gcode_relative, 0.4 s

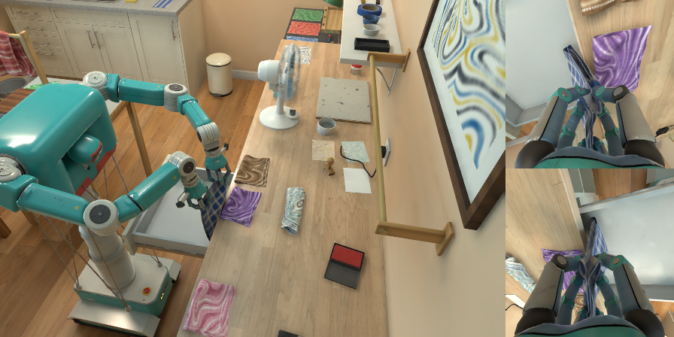R 562 -40 1007, 22 4 -97, -52 85 -8, 7, tips 0 -11 122, 11 0 122, 0 9 121, -11 0 122. L 591 93 1007, 18 -13 -97, 84 53 9, 7, tips 0 12 122, 7 0 121, 0 -8 120, -13 0 123. Base. Camera 925 -847 2011, -15 71 -69, 98 21 -1

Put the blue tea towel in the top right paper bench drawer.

T1 G91 G1 X-13.2 Y-1.0 Z-8.0 A0.4 B1.0 C1.8 S0.0
T2 G91 G1 X-17.5 Y0.7 Z-7.9 A0.3 B1.0 C1.8 S0.0
T2 M100 (thumb) 0.0 -1.4 -0.5
